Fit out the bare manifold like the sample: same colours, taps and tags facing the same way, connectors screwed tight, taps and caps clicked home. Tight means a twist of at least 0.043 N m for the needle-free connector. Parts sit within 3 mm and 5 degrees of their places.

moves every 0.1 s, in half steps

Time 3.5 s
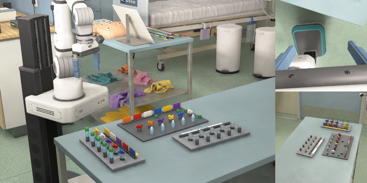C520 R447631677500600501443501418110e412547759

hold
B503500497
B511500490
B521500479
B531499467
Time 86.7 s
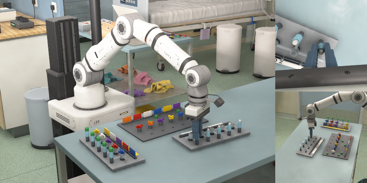C520 R553676613500600500446500416014e493584677

hold
hold
R499498502500504500500
R499498502500522500500
R500498500500546500500
R500498500500572500500
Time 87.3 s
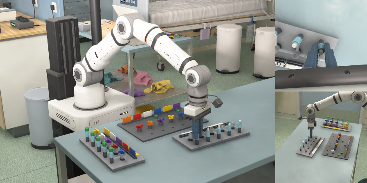C520 R553676613500600500432500426013e493584677

R500498500501590498500
R499498502501598498500
R499498502500600500500
R499498502500602500500
R500498500501602498500
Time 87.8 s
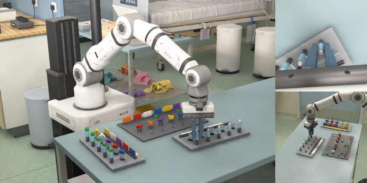C520 R553676613500600500400500506013e493584677

R500498500501600498500
R500498500501600498500
R500498500501600498500
R500498500500600500500
R500498500500600500500
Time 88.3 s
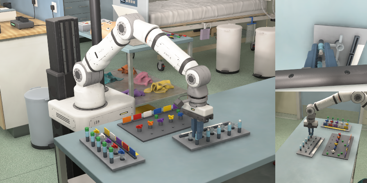C520 R553676613500600501445499584013e493584676

R500498500498598499500
R500498500499588497500
R500498500499574497500
R500496500500558500500
R500496500500544500500
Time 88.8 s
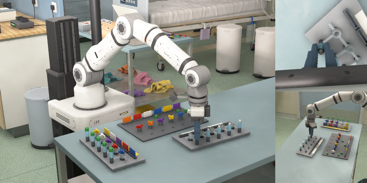C520 R553676613500600500516500599013e493584677

R500496500500524500500
hold
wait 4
R499494502
hold
hold
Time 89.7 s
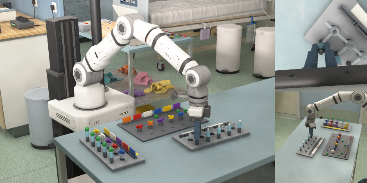C520 R553676613500600500527500596013e493584677

R499494502500508500500
R499494502500514500500
R499494502500512500500
hold
hold
